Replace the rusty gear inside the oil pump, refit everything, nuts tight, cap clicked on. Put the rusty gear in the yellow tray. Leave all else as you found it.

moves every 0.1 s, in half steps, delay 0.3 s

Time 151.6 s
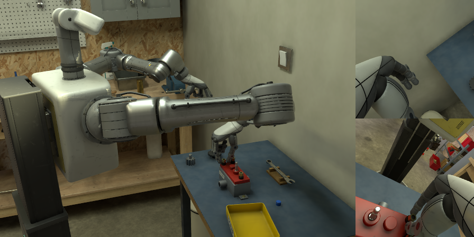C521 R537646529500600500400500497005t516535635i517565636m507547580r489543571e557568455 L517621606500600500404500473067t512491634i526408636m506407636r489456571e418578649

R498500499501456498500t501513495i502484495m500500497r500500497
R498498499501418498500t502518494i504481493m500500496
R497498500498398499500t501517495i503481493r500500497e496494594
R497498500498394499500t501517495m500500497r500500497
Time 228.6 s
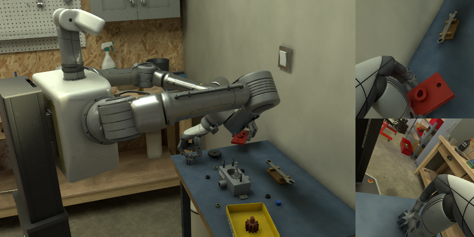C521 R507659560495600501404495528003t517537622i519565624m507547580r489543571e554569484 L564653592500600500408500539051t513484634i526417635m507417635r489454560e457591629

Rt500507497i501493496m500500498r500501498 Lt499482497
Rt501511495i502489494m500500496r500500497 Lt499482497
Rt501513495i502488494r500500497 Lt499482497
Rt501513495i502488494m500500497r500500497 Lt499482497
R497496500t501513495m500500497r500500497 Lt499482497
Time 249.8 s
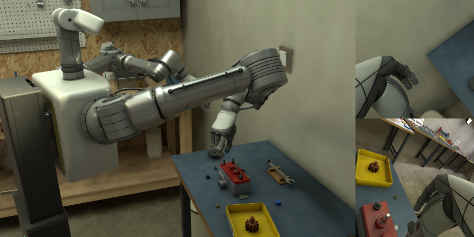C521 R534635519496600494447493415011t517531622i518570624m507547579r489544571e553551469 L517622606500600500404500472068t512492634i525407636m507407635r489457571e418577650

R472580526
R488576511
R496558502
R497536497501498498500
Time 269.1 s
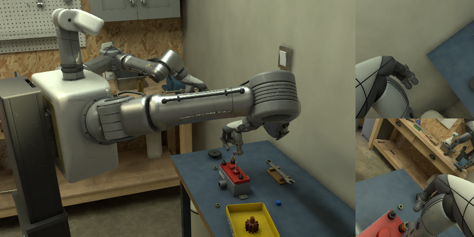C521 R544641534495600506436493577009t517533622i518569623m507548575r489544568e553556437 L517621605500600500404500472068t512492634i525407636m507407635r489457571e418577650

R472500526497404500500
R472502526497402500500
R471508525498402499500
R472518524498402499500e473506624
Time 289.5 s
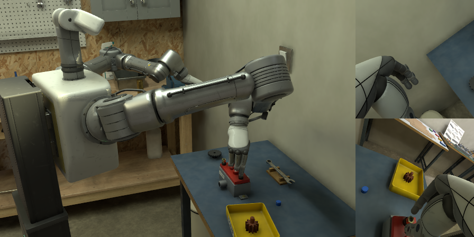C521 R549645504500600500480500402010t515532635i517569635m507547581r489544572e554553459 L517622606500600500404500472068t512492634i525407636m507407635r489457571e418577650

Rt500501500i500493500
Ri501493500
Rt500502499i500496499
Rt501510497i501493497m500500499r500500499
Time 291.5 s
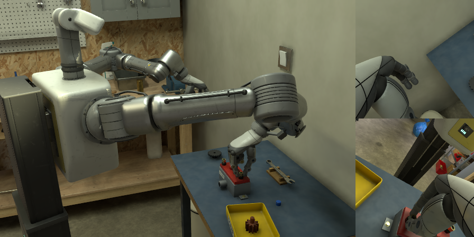C521 R549646505500600499400500497000t517539634i517562636m507548568r489546561e553559437 L517622605500600500404500472068t512492634i525407636m507407635r489457571e418577650

R497498497503560500500t501505499i501495499
R497498497501516498500t500499500i500499500
R497498497501456498500i500500499e517502538
R497498500500410500500t500499500i500500499
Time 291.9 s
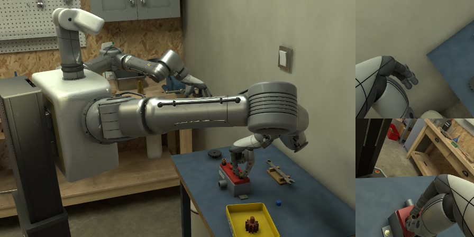C521 R549646505500600499421500562001t517539634i517563636m507549567r489547560e547558420 L517622605500600500404500472068t512492634i525407636m507407635r489457571e418577650

R499498502500388500500t500499500
R499498502500382500500t500497500i500501500
R497498500498382499500t499494500i499505500m500498503r500498503e527500607
R497498500498382499500i499505500m500500505r500499505
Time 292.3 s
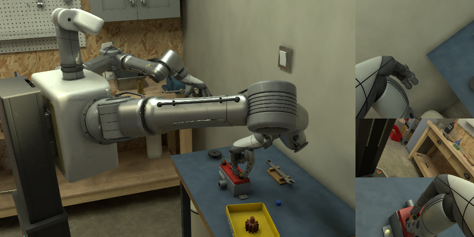C521 R549646504500600500406500535004t516537635i517565636m507549567r489547560e551559429 L517622605500600500404500472068t512492634i525407636m507407635r489457571e418577650

R496498502496382499500t500497500i500503500m500499508r500499506
R496498502497382497500t501504500i501497500m499499510r500498508e506482589
R497498500498382499500t501507500i500494500
R498496499498390499500i500494500
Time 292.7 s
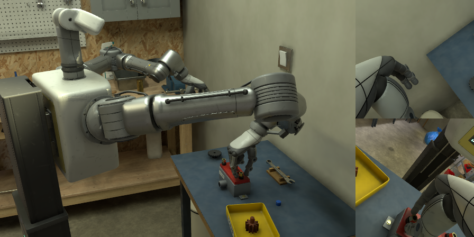C521 R549646504500600501411500454012t515531635i516570636m507548571r489546564e555558448 L517622605500600500404500472068t512492634i525407636m507407635r489457571e418577650

R498496499497428500500t501506500i500494500
Rt500500499i501494500
R498500499498494499500t500503499i500497499
Rt501509497i501492497m500500499r500500499
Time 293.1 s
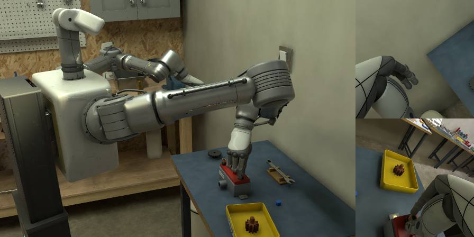C521 R549646505500600501463501407004t516536635i517565636m506547580r489544571e555555457 L517622606500600500404500472068t512492634i525407636m507407635r489457571e418577650

Rt502516495i503486494m501500496r500500497
R498498499500508500500t502519493i503483493
R498498499500546500500t502518494m500500497r500500497
R498498499501590498500t502518494m500500497r500500497
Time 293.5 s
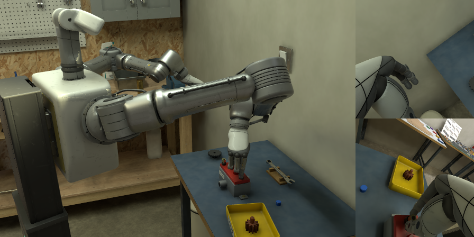C521 R549646505500600500476500403001t516537634i517562636m506547580r489544570e555554459 L517622606500600500404500472068t512492634i525407636m507407635r489457571e418577650

R498498499501612498500t502518494m500500497r500500497e501518449
R498498496500616500500t502517494m500500497r500500497
R498498496502616501500t502517494m500500497r500501497
R500498497503618500500t502518494m500500497r500501497
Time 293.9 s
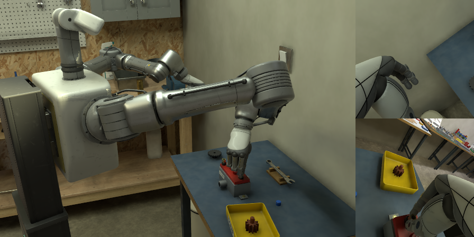C521 R549646505500600500438500422000t517538634i517562635m507547575r489544566e555557453 L517622606500600500404500472068t512492634i525407636m507407635r489457571e418577650

R500498497503616500500t502518494m500500497r500501497e481504408
R498498496503616500500t502518494m500500497r500501498
R497498497501616498500t502517494m500501497r500501499
R497496497501610498500t501513496i502487496m500501499
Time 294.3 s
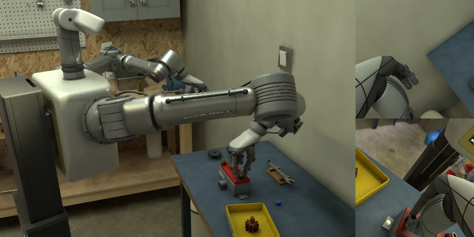C521 R549646505500600499400500493000t517539634i517562635m507547571r489545562e553559435 L517622606500600500404500472068t512492634i525407636m507407635r489457571e418577650

R497496497503570500500t501504499i501496499m500500501
R497498497504520501500t500499500i500500499r500499500
R497498500502458501500i500500499
R497498500500410500500t500499500e533508575
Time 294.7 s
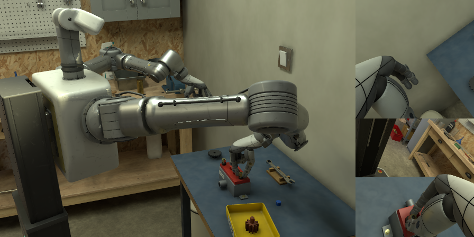C521 R549646505500600499424501566001t517539634i517563636m507548569r489546561e546558418 L517622605500600500404500472068t512492634i525407636m507407635r489457571e418577650

R499498502500388500500t500499500i499500500
R499498502500382500500t500497500i500502500
R497498500498382499500t499494500i499504500m500500502r500499503e527500607
R496498499498382499500i499504500m500501504r500499506
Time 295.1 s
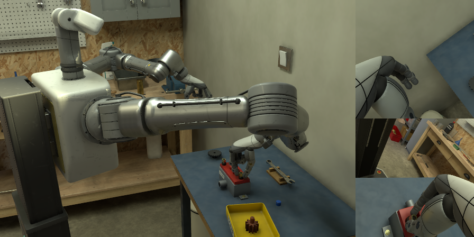C521 R549646504500600500406500535003t516537634i517565635m507548570r489545561e551559429 L517622605500600500404500472068t512492634i525407636m507407635r489457571e418577650

R494496500498382499500t500497500i500503500m500500505r500499506
R497496500498380499500t500503500i500497500m499499508r500500507e507486587
R499498502497380497500t501506500i501494500r500500505
R497498500497390497500
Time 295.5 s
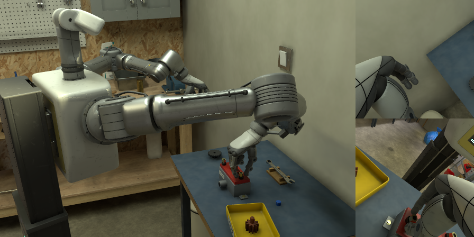C521 R549646504500600501407500464010t515532634i516569636m507548572r489544564e554559443 L517622605500600500404500472068t512492634i525407636m507407635r489457571e418577650

R497498500498430499500t501505500i501494500
R498498499498472499500t500500499i500494500m500500501
R500498497498494499500t500501499i500498499
R500498497498506499500t501508498i501492497m500500499r500500499
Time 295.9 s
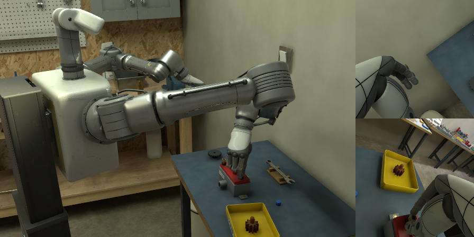C521 R549646505500600501470500405003t516536635i517564636m506547580r489543571e555555458 L517622606500600500404500472068t512492634i525407636m507407635r489457571e418577650

R498498499500544500500t501515496i502487495m500500496r500500497e501506493
R498498499500588500500t502518494i503484494
R498498499500612500500t502517494m500500497r500500497
R498498499500618500500t502517494i503484494m500500497r500500497
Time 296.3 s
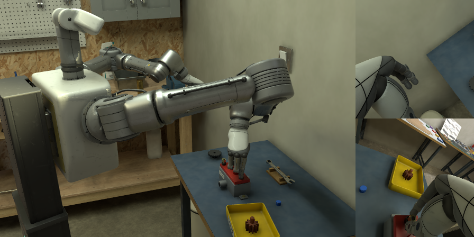C521 R549646504500600500473500404002t516536634i517562635m506547580r489543571e555555458 L517622605500600500404500472068t512492634i525407636m507407635r489457571e418577650

R500498497503618500500t501517495m500500497r500500497
R500498497503618500500t501517494m500500497r500500497e487508413
R498498496503618500500t501517494m500500497r500501497
R498498496503618500500t501517494m500500497r500501497
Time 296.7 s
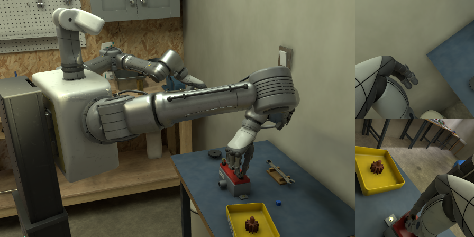C521 R549646505500600499417500444000t517538634i518562635m507547576r489544567e555559449 L517622606500600500404500472068t512492634i525407636m507407635r489457571e418577650

R498498496503618500500t501517494m500500497r500501497
R498498496502610501500t501513496i501487495
R497498497502570501500t500504499i500496499m500500501r500500501
R498498499503520500500t500499500i501500500
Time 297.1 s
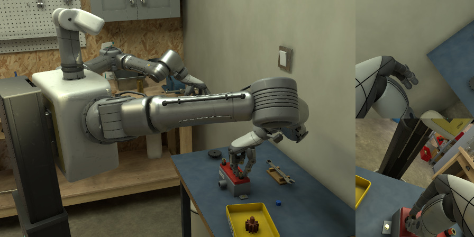C521 R549646505501600499403501524000t517538634i518562636m507547572r489544563e551559430 L517622606500600500404500472068t512492634i525407636m507407635r489457571e418577650

R498498499501460498500i501500500e516500534
R498498499500412500500t500499500i501500500
R499498502500388500500t500499500i500500499
R497500503500382500500t500497500i500501499
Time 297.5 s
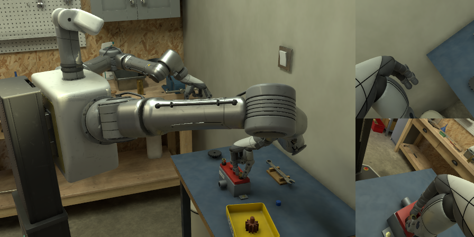C521 R549646504500600500424500565002t516537634i518564636m507547572r489545563e547558420 L517622605500600500404500472068t512492634i525407636m507407635r489457571e418577650

R497498500498382499500t499495500i499505499m500500502r500499503e527500607
R497496500497382500500t499495500i498505500m500500505r500499505
R496496502497382500500t500497500i499503500m500500506r500499506
R496498502498382499500t500503500i499499500m500500506r500500506
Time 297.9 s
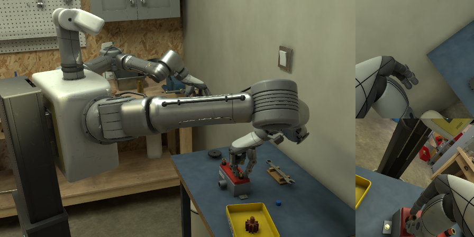C521 R549646504500600501400500504004t516536634i518565636m507547572r489545563e552560434 L517622606500600500404500472068t512492634i525407636m507407635r489457571e418577650

R497498500498382499500t501505500i500495500e502480572
R498496499498390499500t501505500
R498496499497430497500t501504500i501495500
R497498500497472497500t500499500i501495500
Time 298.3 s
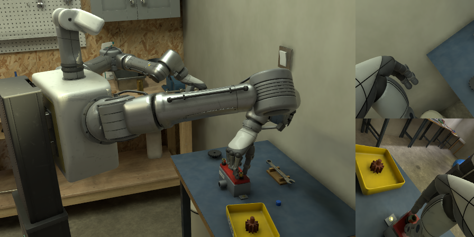C521 R549646505500600501438501421009t516533634i517569635m507547579r489543571e555557454 L517622606500600500404500472068t512492634i525407636m507407635r489457571e418577650

R498498499498494499500t500499500i500495500
Rt500502500i500499500
R498500499500508500500t501508498i501494497m500500499r500500498
R497500500500546500500t501513497i502489496m500500496r500500497
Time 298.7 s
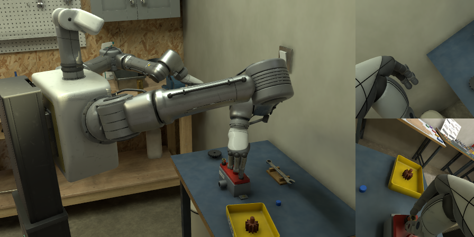C521 R549646505500600500475500403003t516536634i517564636m507547580r489544572e555555458 L517622606500600500404500472068t512492634i525407636m507407635r489457571e418577650

R498500499500588500500t501513496i502488496r500500497e503520471
R500498497500612500500t501512496i502488496m500500497r500500497
R500498497501616498500t501514495i502486494m500500497r500500497
R498498496503618500500t501515495i502484494m500500497r500500497
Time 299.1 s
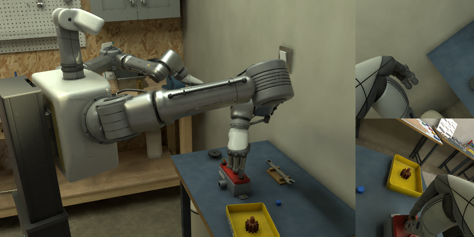C521 R549646505500600499456500410001t516538634i518562635m507547577r489544569e555557455 L517622606500600500404500472068t512492634i525407636m507407635r489457571e418577650

R500498497503618500500t501516495m500500497r500500497e487508416
R500498497503616500500t501516494m500500497r500501497
R498498499501616498500t501516495m500500497r500501497
R497498497503618500500t501515495m500500497r500501497
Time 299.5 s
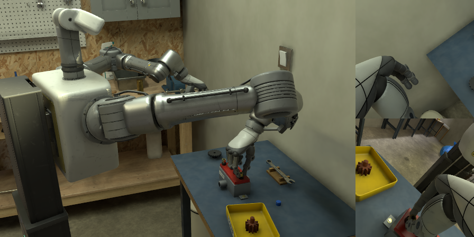C521 R549646505500600499404500473001t516538634i517562635m507548574r489544566e554560440 L517622606500600500404500472068t512492634i525407636m507407635r489457571e418577650

R498498496503610500500t501511496i502488495
R498498496503570500500t500504499i500496499m500500501r500500501
R497498497503520500500t500499500i500501500
R497498500502458501500e517504535
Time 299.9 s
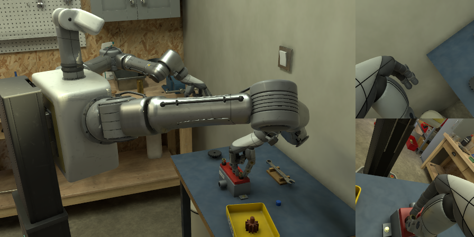C521 R549646505500600499410501544000t517538634i517562635m507548571r489545562e549559425 L517622606500600500404500472068t512492634i525407636m507407635r489457571e418577650

R497498500500410500500t500499500
R499498502500388500500t500499500i500500499
R499498502500382500500t500497500i500502500
R497498500498382499500t499495500i499504500m500500502r500499503e527500607
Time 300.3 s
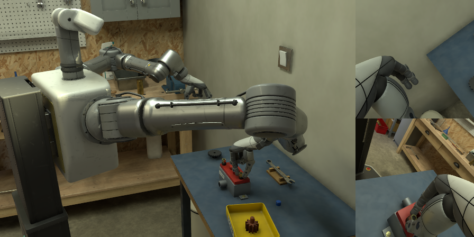C521 R549646504500600500420500560003t516537634i517565636m507548571r489545563e547559420 L517621605500600500404500472068t512492634i525407636m507407635r489457571e418577650

R497498500498382499500i499504500r500499505
R496496502498382499500m500500502r500499506
R496496502498382499500t500502500i500498500m499499507r500499506e507484587
R497498500497382497500t501505500i501495500
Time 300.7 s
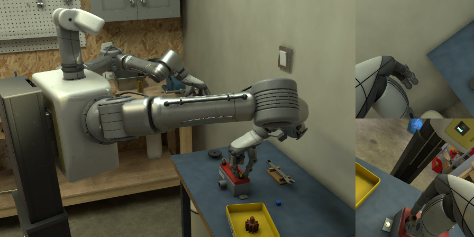C521 R549646504500600501401500483007t516534634i517567636m507548572r489545564e554560439 L517622605500600500404500472068t512492634i525407636m507407635r489457571e418577650

R497498500497388497500m500500505
R498498499498428499500t501504500i501495500
R498496499498472499500t500499500i500495500
R500498497498494499500i500495500
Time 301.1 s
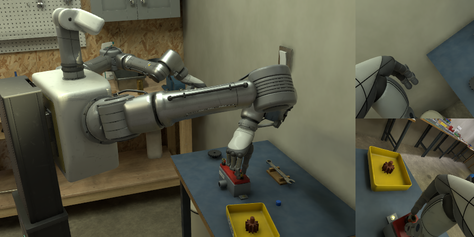C521 R549646505500600501446501416007t516534634i517567636m506547579r489543571e555557454 L517622606500600500404500472068t512492634i525407636m507407635r489457571e418576650

R498498499498506499500t500504499i500497499r500501499
R499498502500546500500t501511497i502491496m500500497r500501498
R499500502500588500500t502517495i503485494r500500497e503520471
R500500497500610500500t501516495i503483493m500500496r500500497
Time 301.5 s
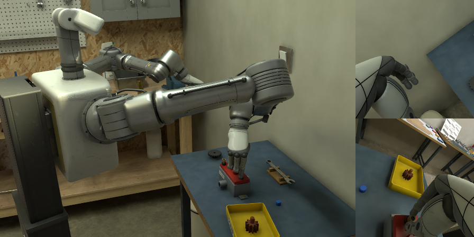C521 R549646504500600500475500403004t516535634i517562636m507547580r489543572e555555458 L517622605500600500404500472068t512492634i525407636m507407635r489457571e418577650

R500498497501616498500t501515495m500500497r500500497
R500498497503618500500t501515495m500500497r500500497
R500498497503618500500t501515495m500500497r500500497e487510416
R500498497503618500500t501515495m500500497r500500497
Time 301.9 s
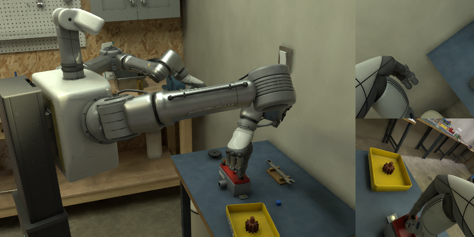C521 R549646505500600499424500435001t516538634i518562635m507547577r489544568e555559449 L517622606500600500404500472068t512492634i525407636m507407635r489457571e418577650

R500498497503618500500t501515495m500500497r500501497
R498498496503616500500t501515495m500500497r500501497
R498498496503610500500t501511497i502488496e463488414
R498496496503570500500t500504499i500496499m500500501r500499501
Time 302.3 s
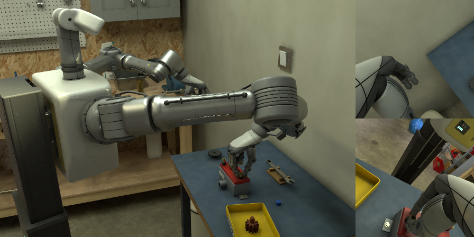C521 R549646505501600499401501514001t517538634i518562635m507548573r489544564e551560430 L517622606500600500404500472068t512492634i525407636m507407635r489457571e418577650

R497498497503520500500t500499500i500501500m500500502r500499502
R498500499500458500500
R497498500500412500500t500499500
R499498502500388500500t500499500i500500499
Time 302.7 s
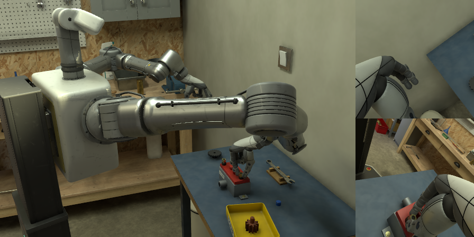C521 R549646505500600499427501569002t516538634i517564636m507548572r489544563e546558418 L517621605500600500404500472068t512492634i525407636m507407635r489457571e418577650

R497498500500382500500t500497500i500501499e534508605
R497498500498382499500t499496500i499503499
R497498500498382499500
R496496502497382500500m500500502r500500503e514490598
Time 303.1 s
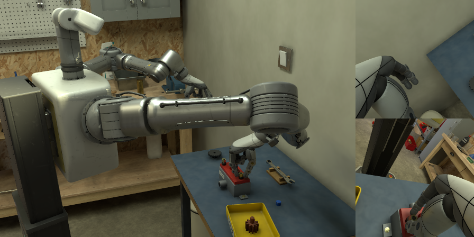C521 R549646504500600500401500515004t516536634i518565635m507548573r489544564e552560434 L517622606500600500404500472068t512492634i525407636m507407635r489457571e418577650

R497498500497382500500t500502500i499501501m499499508r500500507
R497498500497382497500t501505500i500498501
R497498500498388499500r500500504
R497496500498428499500t500499500i501494500
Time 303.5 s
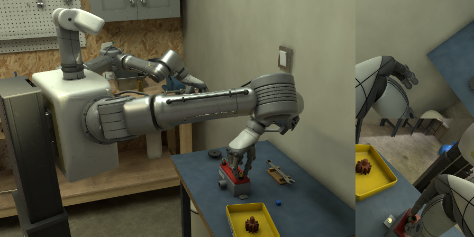C521 R549646504500600501417500445009t516533634i517568635m507548573r489544565e555559447 L517622605500600500404500472068t512492634i525407636m507407635r489457571e418577650

R498496499498470499500i501494500
Ri501494500
Rt500502500i500497499m500500499
Rt501509498i501493497m500500498r500500498
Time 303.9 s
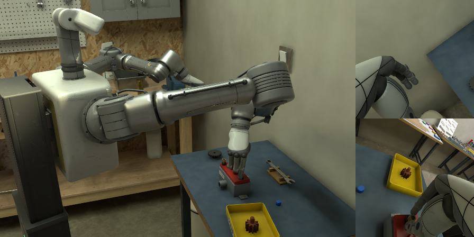C521 R549646505500600500475500403004t516535634i517565636m506547581r489543571e555556458 L517622606500600500404500472068t512492634i525407636m507407635r489457571e418577650

Rt501514496i502487495m501500496r500500497
R497498500500508500500t501511497i502489496r500500497
R498498499500546500500t501511497i502488496m500500497r500500497e501508493
R498498499500590500500t501511497m500500497r500500497
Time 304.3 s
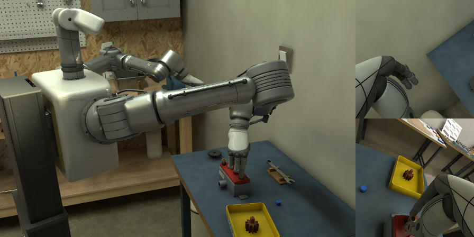C521 R549646504500600500476500403002t516536634i517562636m506547580r489543571e555556458 L517622605500600500404500472068t512492634i525407636m507407635r489457571e418577650

R498498499500612500500t501512496i502487495m500500497r500500497
R498498499501616498500t501514496i502485494m500500497r500500497
R498498499501616498500t501515495i502483493m500500497r500501497e494514427
R500498497503618500500t501515495m500500497r500501497
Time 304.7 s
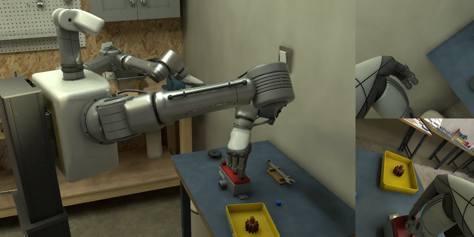C521 R549646505500600499447500415001t516537634i518562635m507547575r489544567e555557455 L517622606500600500404500472068t512492634i525407636m507407635r489457571e418577650

R500498497503618500500t501515495m500500497
R500498497503618500500t501515495m500500497r500501498
R500498497503618500500t501515495m500501498e465492405
R500498497503610500500t501511497i502488496
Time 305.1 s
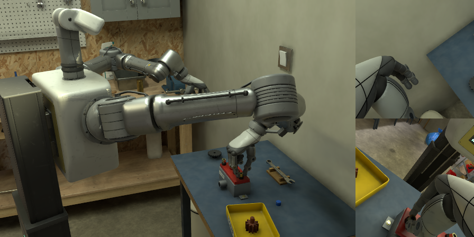C521 R549646505501600499402500482001t516537634i518561635m507547572r489544563e554560440 L517621606500600500404500472068t512492634i525407636m507407635r489457571e418577650

R500496497503570500500t500504499i500496499m500500501r500500501
R498498499503520500500t500499500i500500499r500499501
R498498499502458501500i500500499
R497498500500410500500t500499500
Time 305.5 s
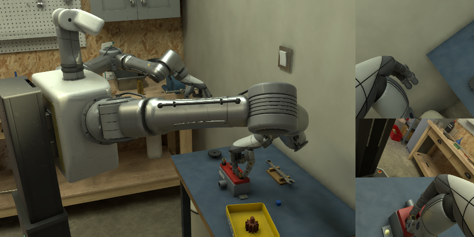C521 R549646505500600499425501566001t517538634i518562636m507548569r489545561e546558418 L517622605500600500404500472068t512492634i525407636m507407635r489457571e418577650

R499500502500388500500t500498500i500499500e539510599
R497498500498382499500t499496500i500501500
R497496500498382499500t499496500i500502500
R497498500498382499500t500498500i500502499
